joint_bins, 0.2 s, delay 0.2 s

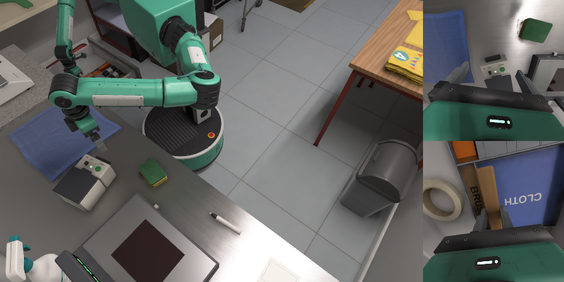R joints 71 70 -108 112 -112 60 -142, 437 -393 58, -1 0 -100, -19 98 0, 29. L joints 123 61 -108 93 -74 101 -149, 575 422 495, 0 0 -100, 0 100 0, 110. Torso joints 554. Base. Camera 609 1068 1229, -35 -44 -83, -77 64 -1

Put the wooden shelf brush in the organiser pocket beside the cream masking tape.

125 128 127 124 128 124 124 54 128 128 128 128 128 128 128 255 128 128 128 128
